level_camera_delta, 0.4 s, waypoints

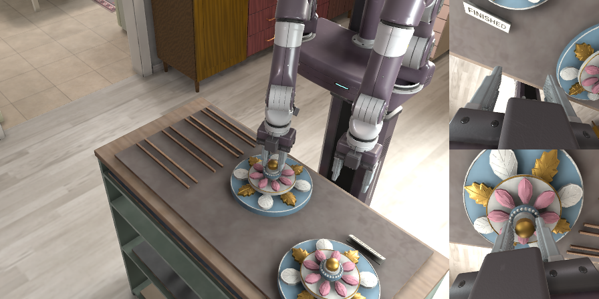R 138 859 925, 0 100 1, -91 -1 42, 37. L 317 800 797, 0 100 0, -84 0 55, 67. Base. Camera 1834, 0 66 75, 100 0 0

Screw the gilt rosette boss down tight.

R500500500500395499500 L500500500 B500500500
